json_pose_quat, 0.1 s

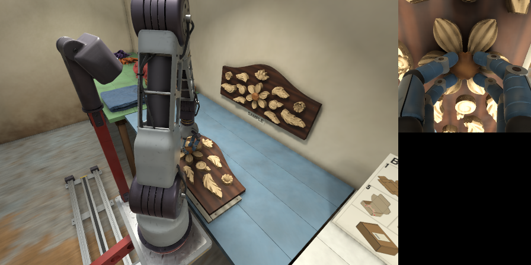R 567 267 59, 0 0 -100, -100 -3 0, 20, tips 19 -16 146, 18 20 147, -18 21 147, -18 -20 147. Base. Camera 203 -312 669, 47 64 -60, 81 -58 1
{"arm": {"position": [0.567, 0.267, 0.059], "rotation": [0.000, 0.719, -0.695, 0.001], "gripper": 0.020, "thumb": [0.019, -0.016, 0.146], "index": [0.018, 0.020, 0.147], "middle": [-0.018, 0.021, 0.147], "ring": [-0.018, -0.020, 0.147]}, "base": [0.000, 0.000, 0.000]}

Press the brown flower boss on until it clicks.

{"arm": {"position": [0.567, 0.267, 0.060], "rotation": [0.001, 0.719, -0.695, 0.001], "gripper": 0.029, "thumb": [0.018, -0.026, 0.147], "index": [0.018, 0.025, 0.147], "middle": [-0.018, 0.026, 0.147], "ring": [-0.018, -0.026, 0.147]}}
